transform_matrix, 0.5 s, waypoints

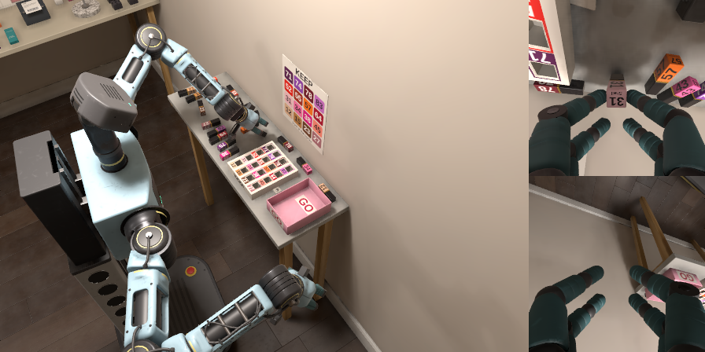R 373 -432 186, 41 22 -88, -48 88 0, 27, tips 19 -22 131, 19 21 131, -19 21 131, -19 -21 131. L 543 244 74, 54 22 -81, -37 93 0, 17, tips 19 16 131, 19 -17 131, -19 -15 131, -19 15 131. Base. Camera 123 -836 1228, 23 58 -78, 91 -42 -4
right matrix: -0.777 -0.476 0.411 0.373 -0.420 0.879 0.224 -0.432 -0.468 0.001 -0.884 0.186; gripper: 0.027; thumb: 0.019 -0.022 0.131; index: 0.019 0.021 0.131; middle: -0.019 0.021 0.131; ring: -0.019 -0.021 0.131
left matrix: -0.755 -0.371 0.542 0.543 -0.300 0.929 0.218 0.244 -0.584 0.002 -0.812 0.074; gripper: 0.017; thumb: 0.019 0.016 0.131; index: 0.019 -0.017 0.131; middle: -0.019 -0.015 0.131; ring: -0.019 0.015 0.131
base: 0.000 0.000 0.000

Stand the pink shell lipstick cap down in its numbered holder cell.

left matrix: -0.838 -0.216 0.502 0.501 -0.185 0.976 0.112 0.187 -0.514 0.001 -0.858 0.139; gripper: 0.003; thumb: 0.019 0.015 0.131; index: 0.019 -0.015 0.130; middle: -0.019 -0.016 0.130; ring: -0.019 0.016 0.130
